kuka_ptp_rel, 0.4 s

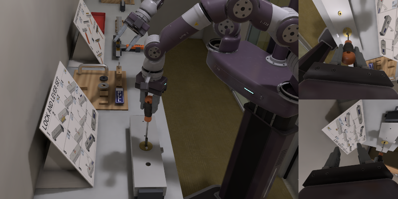R joints 47 18 14 124 94 42 166, 430 -371 339, 72 20 -66, -65 53 -55, 52. L joints -31 44 14 74 0 49 -116, 475 -63 244, -1 0 -100, 55 -84 -1, 33. Torso joints 879. Base. Camera 971 681 879, -46 -69 -56, -86 50 8

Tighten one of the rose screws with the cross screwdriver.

R: PTP_REL {A1 0.06, A2 -0.14, A3 0.04, A4 0.14, A5 0.04, A6 0.04, A7 -0.12}
L: PTP_REL {A1 0.04, A2 -0.61, A3 -0.06, A4 -0.02, A5 -0.08, A6 0.75, A7 -12.59}
L: GRIP(23.2)
